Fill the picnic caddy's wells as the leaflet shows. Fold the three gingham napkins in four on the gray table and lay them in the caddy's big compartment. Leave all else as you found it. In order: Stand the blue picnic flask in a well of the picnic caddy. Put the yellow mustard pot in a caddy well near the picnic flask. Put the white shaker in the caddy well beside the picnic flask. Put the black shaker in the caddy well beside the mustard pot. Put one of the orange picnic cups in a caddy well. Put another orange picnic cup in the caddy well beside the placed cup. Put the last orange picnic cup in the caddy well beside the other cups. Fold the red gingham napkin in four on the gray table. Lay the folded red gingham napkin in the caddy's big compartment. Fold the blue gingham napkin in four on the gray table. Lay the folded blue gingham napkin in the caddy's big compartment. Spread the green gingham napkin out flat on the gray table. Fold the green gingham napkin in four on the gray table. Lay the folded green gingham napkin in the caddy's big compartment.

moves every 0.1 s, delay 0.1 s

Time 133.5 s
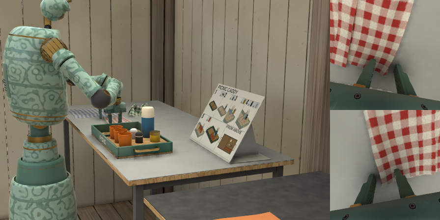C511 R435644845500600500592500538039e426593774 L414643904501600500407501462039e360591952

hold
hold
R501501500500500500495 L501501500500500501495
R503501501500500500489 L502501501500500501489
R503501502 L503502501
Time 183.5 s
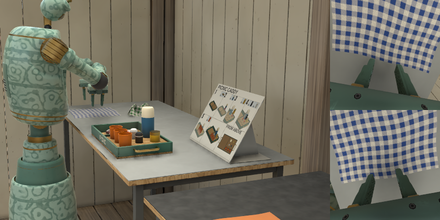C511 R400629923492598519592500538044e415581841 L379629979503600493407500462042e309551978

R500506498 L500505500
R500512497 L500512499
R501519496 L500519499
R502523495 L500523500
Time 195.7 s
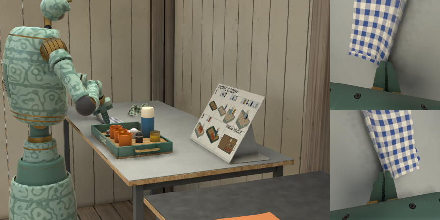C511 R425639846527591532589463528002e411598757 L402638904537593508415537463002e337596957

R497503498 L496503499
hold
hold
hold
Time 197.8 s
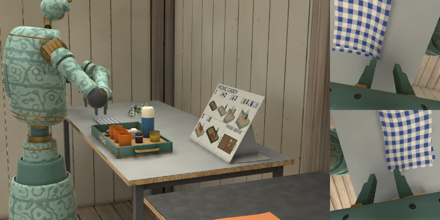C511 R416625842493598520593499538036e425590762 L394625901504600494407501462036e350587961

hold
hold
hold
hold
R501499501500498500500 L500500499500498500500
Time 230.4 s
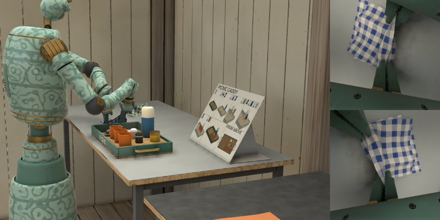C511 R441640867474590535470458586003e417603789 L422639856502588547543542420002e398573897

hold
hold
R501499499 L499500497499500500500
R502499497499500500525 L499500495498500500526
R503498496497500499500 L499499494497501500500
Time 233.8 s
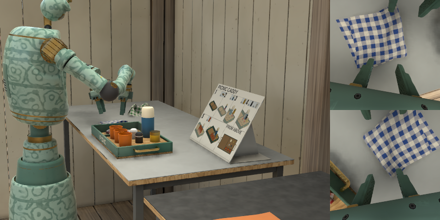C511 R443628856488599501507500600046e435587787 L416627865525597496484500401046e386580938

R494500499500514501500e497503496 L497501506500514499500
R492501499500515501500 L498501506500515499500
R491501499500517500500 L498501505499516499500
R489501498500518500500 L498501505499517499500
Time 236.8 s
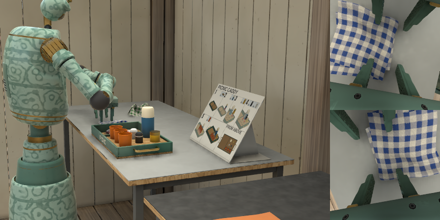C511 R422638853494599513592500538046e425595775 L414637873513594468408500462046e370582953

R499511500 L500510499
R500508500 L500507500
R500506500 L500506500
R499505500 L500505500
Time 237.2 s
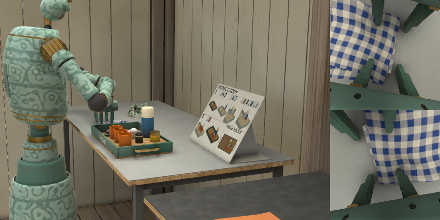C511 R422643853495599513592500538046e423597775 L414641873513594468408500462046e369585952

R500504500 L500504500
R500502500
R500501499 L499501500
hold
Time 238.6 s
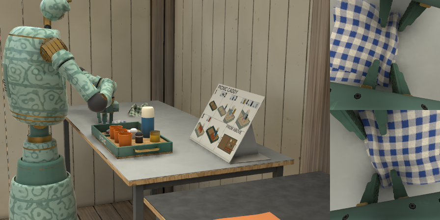C511 R424644854495599513592500538025e422597776 L416642874513594468407500462025e369585952

R503501501500500500494 L503501501500500500494
R503501501 L503501502
R503501501500500500495 L503501502500500500496
R503501501 L503501502
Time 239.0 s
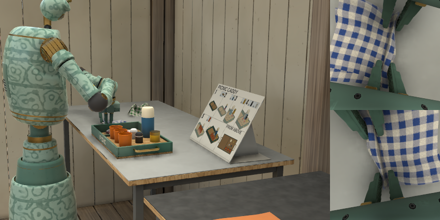C511 R425644855495599513592500538015e423597776 L417642874513594468407500462015e369585952

R503501501500500500497 L503501501500500500496
R503501501 L504501501
R503501501 L504501502
R503501501
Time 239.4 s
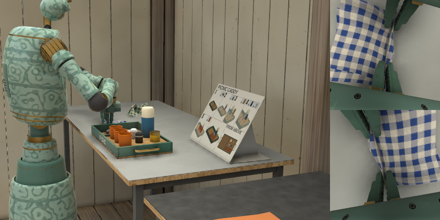C511 R426644855495599513592500538008e423597776 L418642875513594468407500462006e370585952

L502501501
R502501501
hold
L500501501501500500495
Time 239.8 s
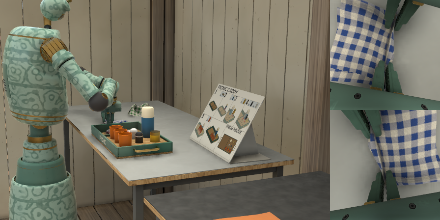C511 R427644855495599513592500538008e423597777 L419642875513594468407500462005e370584952

hold
L500501500
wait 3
R500499500 L501499500
R501496500 L502495501
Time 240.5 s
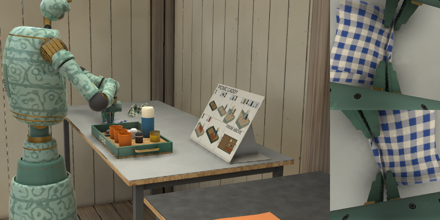C511 R427644855495599513592500538008e423597777 L419642875513594468407500462002e370584951

R502491500 L503490501
R503487501 L503487501
R503484501 L503484501
R503483501500500500495 L503483501
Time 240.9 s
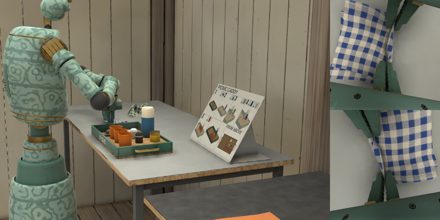C511 R428641856495599513592500538007e425595777 L420639875513594469407500462002e371582952

R503484501 L503483501
R503485501e506494504 L503486502
R502488501 L502489501
R501492501 L501492500
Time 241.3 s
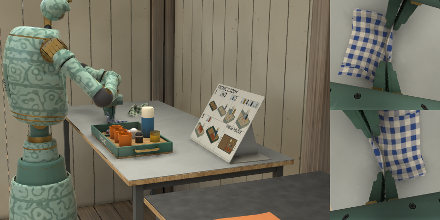C511 R429634856495599513592500538004e429592778 L421632876513594469407500462002e373579953

hold
R500499500
hold
hold
R501496500 L501496501
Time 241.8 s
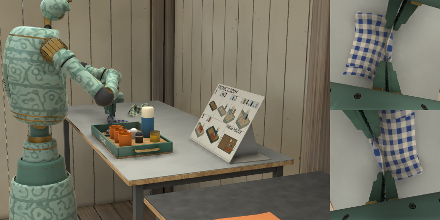C511 R430632857495599513592500538004e429591779 L422630876513594468407500462002e374578954

R503493501 L503493501
R505488501 L505488502
R507483502 L507483502
R508479502 L509479502
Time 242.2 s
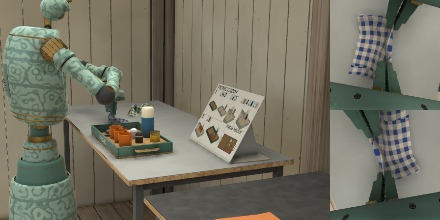C511 R431628857495599513592500538004e431589779 L423626877513594469407500462002e375576954

R510477502 L510477503
R511474503 L511474503
R511473503e513483507 L511473503
R511474503e511483506 L511474503
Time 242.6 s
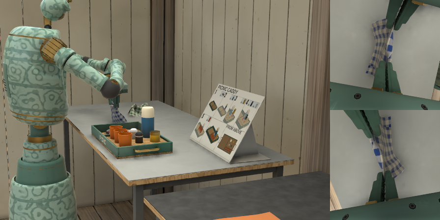C511 R436618858495599513592500538004e437582781 L428616878513594469407500462002e379569955

R510476502e510483505 L510475502
R510478501e509484504 L510478501
R509482500 L509482500
R509485498 L509485498
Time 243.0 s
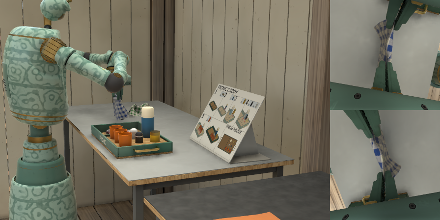C511 R440608859495599513592500538004e441575783 L432606879513594469407500462002e382563954

R508487495 L509487495
R509487490 L510487490
R511488486 L511488486
R512490483499500500500 L512489483
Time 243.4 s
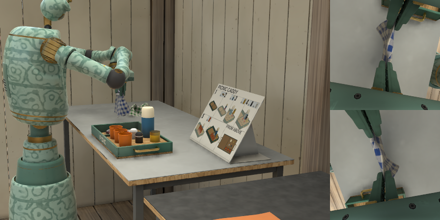C511 R444602856495599513592500538004e443571781 L436601876513594468407500463002e386559952

R513491481 L512491481
R512493481 L511493481e512499482
R511495480 L511495480
R510497479e495501482 L511497479
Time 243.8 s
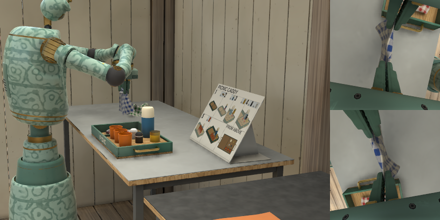C511 R450599849494599513592500538004e444567775 L442597868512594469407500462002e392556945

R511498477 L511498478
R512500475 L511499475
R513499473 L512499473
R512499472 L513499472
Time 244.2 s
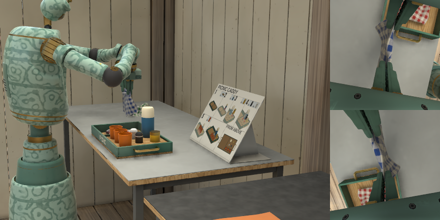C511 R455598839495599513592500538004e441567767 L447597858512594469407500463002e397556935

R512499472 L512499473
R511499475 L511499475
R509500479 L509499479
R506500485 L506499485
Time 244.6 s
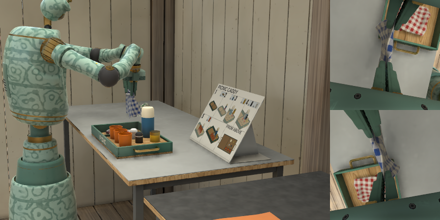C511 R460598827494599513592500538004e438565757 L452597847512594469407500463002e402554923

R504499490e496502494 L504499490
R502499495 L502499495
hold
hold
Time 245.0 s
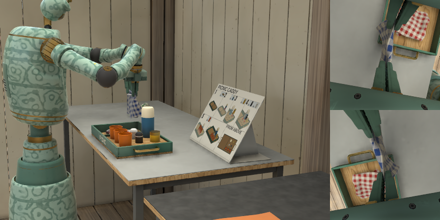C511 R462598824494599512592500538004e436565754 L454597843513594469407500462002e403554918

hold
hold
hold
hold
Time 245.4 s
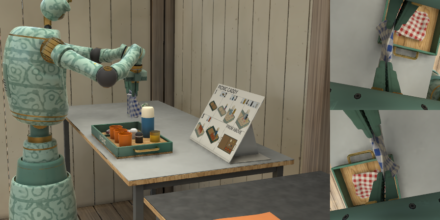C511 R462598824495599512592500538004e436565754 L454596843513594468407500462002e403554918

hold
B500497500
R499499500 B500489500
R499500499 B500477500
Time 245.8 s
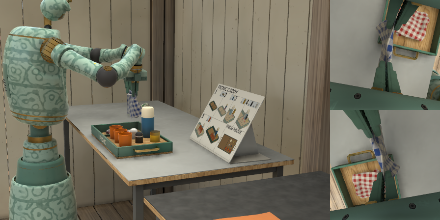C511 R462598823495599512592500538004e436565754 L454596843513594468407500462002e403554917

R500501497501500500500 B500466500
B500459500
B500456500
R499499501 B500456500
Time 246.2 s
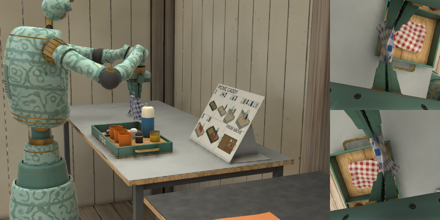C511 R468598809495599513592500538004e441565742 L460597828513594469407500462002e408554905

B500461500
B500468500
B500479500
hold
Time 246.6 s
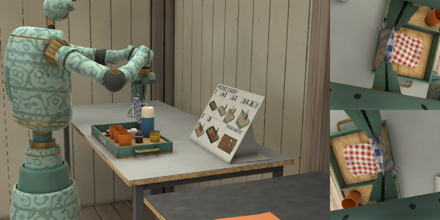C511 R473598794495599513592500538004e447565726 L466597814513594469407500462002e414554890

hold
hold
hold
hold
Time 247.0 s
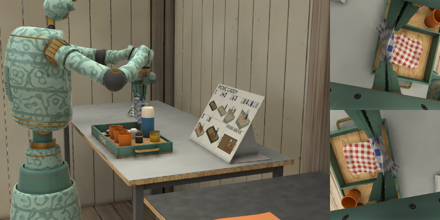C511 R473598794495599513592500538004e448565724 L466596814513594468407500462002e415554888

hold
hold
hold
hold
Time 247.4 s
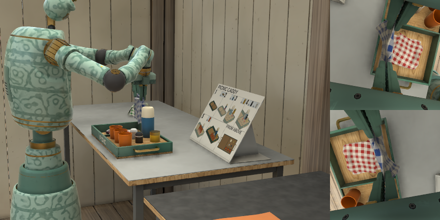C511 R474598794495599513592500538004e448565724 L466596813513594468407500462002e415554888

hold
hold
R497507498 L497507498
R494515494500500499500 L494516494
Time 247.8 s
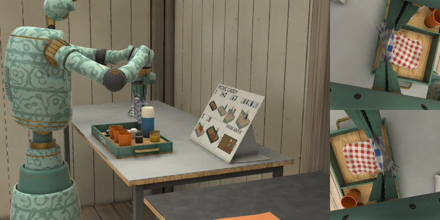C511 R474598794495599513592500538004e448565724 L466597813513594468407500462002e415554888

R490525490 L489526490500499499500
R486532488501500499500 L486533488501499498500
R484534488501501498500 L484535488501499498500
R484531490501501497500 L483531489500499498500
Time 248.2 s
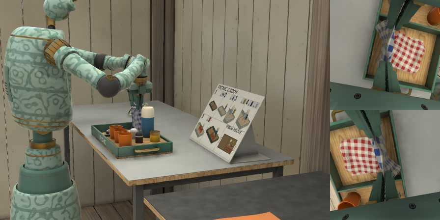C511 R469610789496599514593498538004e442571719 L461609809515594470408502462002e414560887

R484525492501500497500e479514486 L483526492501499497500
R484519493501500497500 L484520494501499496500
R483516494502501496500 L484516494502499496500
R483515494502501495500 L483515494502498496500
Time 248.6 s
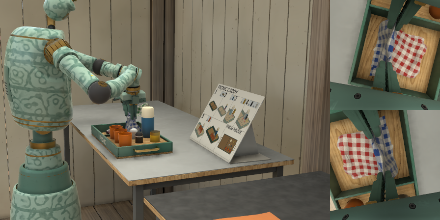C511 R462620786501599515593493537004e434576713 L454620805520594471409507460002e411567886

R484514494502501495500 L484514494502498495500
R485514494502501495500 L484514494502498495500
R485513494502500495500 L485513494502498496500
R485513493502500495500 L485513494502498496500
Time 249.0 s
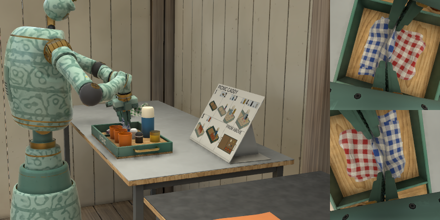C511 R456627783509598518592485536004e426577707 L448626803527593474411514458002e410571886

R485513494502501495500 L485513494502499495500
R486512495502501495500 L486512495502499495500
R487510496 L487510496501499496500
R490509496501500498500 L489508496501499498500
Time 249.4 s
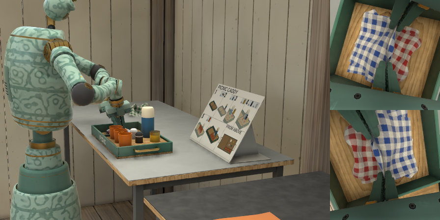C511 R450632781516596521591478534004e419576701 L442631800533592477413521456002e408575883

R492508496 L492507497
R494506497 L494506498
R495503498 L496504499
R496502499 L496503499
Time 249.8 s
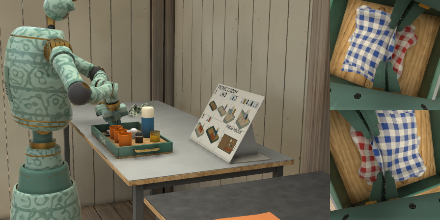C511 R447635779517596522591476534004e416575699 L439634799535591478413522456002e407577882

hold
R499500500
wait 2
R500500500500501499500
hold
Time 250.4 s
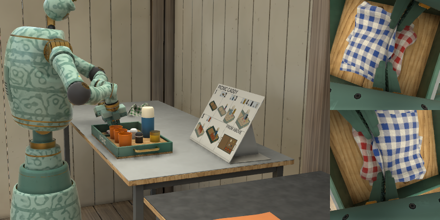C511 R446636779517596522591477534004e415575699 L438635799534591478413522456002e407578882

R499500500500500500500
hold
R498499499 L498499499
R497498498500500501524 L496499498500500500526
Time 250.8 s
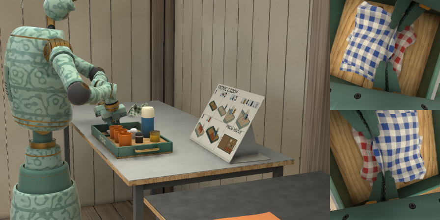C511 R446636779517596522591476534004e415575699 L438635799534591478413522456002e407578882

R495498498499500501500 L495499498500500501500
R494498498499500502521 L494498498499501502526
R491498497499499504500 L491497497498501504500
R489496496498499505500 L489496496498502505500
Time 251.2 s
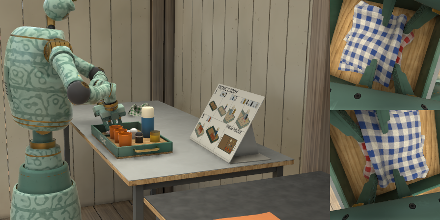C511 R444635778515597521591478534033e415574698 L436634798533592478413521456033e407578882

R489494496497499506500 L489494495498502505500
R491491496497499506500 L491491496497502506500
R494485498497499507500 L494484498497502507500
R498477500498499507503 L498476500498503506503
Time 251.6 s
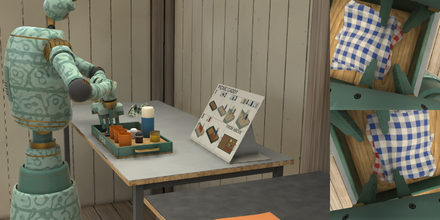C511 R439632776506598517592488536033e418571698 L432631796524593473410511458033e408577883

R500469500498499506500 L500468500498503506500
R500465500497499506500 L500466500498502506500
R500470500498499505500 L500470500498501504500
R500479500499499503500 L500478500499501503500
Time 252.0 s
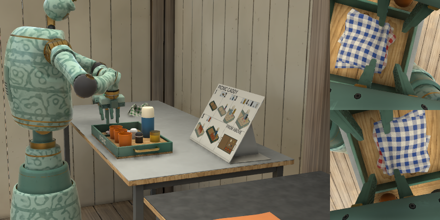C511 R439621776498599514593497537036e423567699 L431620796516594470408503461036e411571884

R500489500 L500489500
hold
hold
R499500500
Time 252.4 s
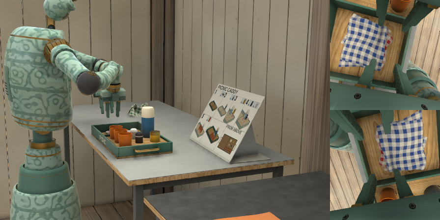C511 R439615776495599513592500538036e425565699 L432614796513594469408500462036e412567884

hold
L499499501
R501499501500498500500 L499499504500501500500
R503499503500496500500e502509505 L498499508500502500500
R506500505500493500500e504512509 L497499513501504500500
R508500507500490500500 L495499518501505501500
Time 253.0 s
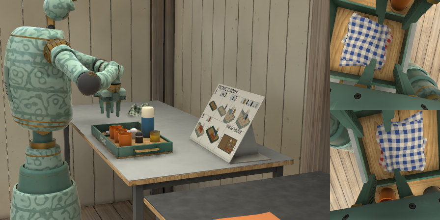C511 R440615777495599513591500541036e425566700 L431614798512594469407500463036e412567886

R510500508500486500500 L494499523501506501500
R512500510500484500503 L494499527502507501500
R513500511500483500500 L494498529503508501500
R513500511500482500500 L494498530502509500500
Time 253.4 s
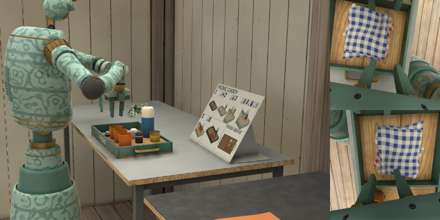C511 R444615780492599512582500558039e429571705 L429614807509595469404500472036e410566895

R513500511500481499500 L493498530502510500500
R512499511500481499500 L494499529503510501500
R511500511500482500500 L496499526503510501500e492499518
R511500510500483500500 L497499522502509501500
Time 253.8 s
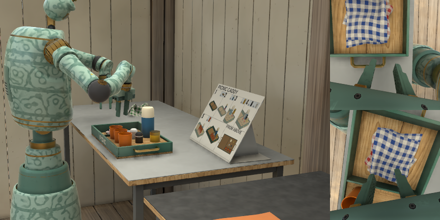C511 R450615785489599509563500578039e434575713 L426613820504596472401500485036e406564905

R509500510500484499500 L498500518502509500500
R507501509500485499500 L500500515502509500500
R506503509500484500500e506509516 L501500513502509500500
R506505510500484500500e505510517 L502500513502510500500
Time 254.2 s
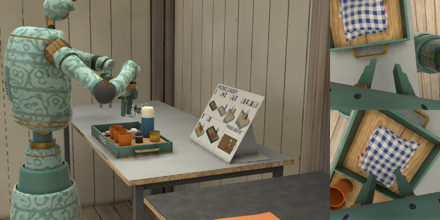C511 R454616789487599506542500591039e438578719 L426613828500597474400500499036e404564911

R507506512500483499500e505510518 L503500513502511500500
R506508512500482499500 L504500513502512500500
R505510512500483500500 L504501512502513500500
R505510512500483500500 L504501512502513499500
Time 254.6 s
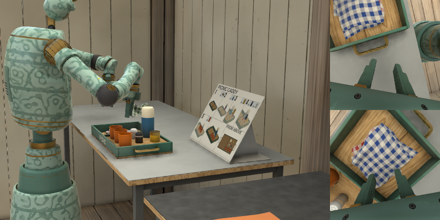C511 R457619794486599502517500598039e440582727 L427613834496597477401500516036e402563913

R505511512500482499500 L504501511502512499500
R505511512500483499500 L505501511501512499500
R504511511500484500500e502505514 L504500510501512500500
R504511511500485500500 L504501510502511499500
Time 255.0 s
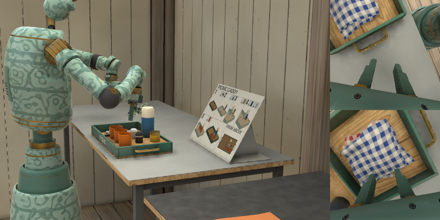C511 R459624799486599499492500600039e441586735 L429614839493598481406500534036e402563915

R503510510500486499500 L504501508502510499500
R502509509500488499500e500505510 L503501507501509500500
R502508507500490500500e502502508 L503500506500507500500
R502506506501492500500e502501506 L503500505501506499500
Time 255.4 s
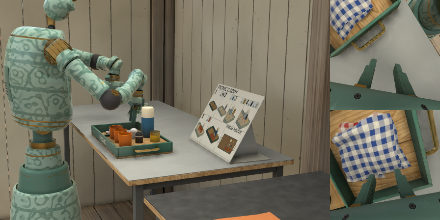C511 R460628804487599496471500596039e442588740 L430614842491598484412500548036e402562915

R501504505501494500500 L502500504501504499500
R501502502 L501499502500503500500
R500501501500499499500
hold
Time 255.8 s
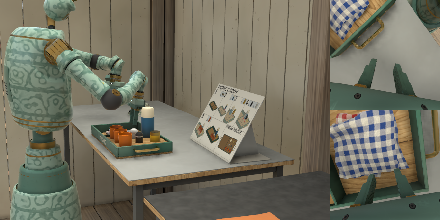C511 R461630806487599495462500593039e442589743 L432614844490598485416500554036e401563915

hold
R499500499
R499503499
R498507499
